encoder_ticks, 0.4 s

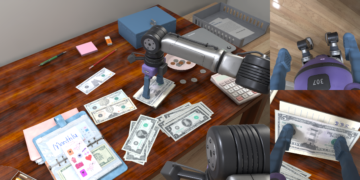R joints 74 41 -42 26 51 -93 5, 594 -601 24, 2 -1 -100, -46 -89 0, 80. L joints 102 1 -79 80 -80 103 -99, 440 -55 220, 0 0 -100, 0 -100 0, 100. Torso joints 92. Camera 528 159 725, 13 -72 -68, -99 -14 -4
2885,2517,1574,2345,2631,988,2109,80,3213,2062,1148,2953,1143,3219,918,100,92

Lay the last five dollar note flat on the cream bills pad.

2885,2519,1575,2344,2629,986,2107,80,3214,2059,1148,2949,1144,3221,917,100,91
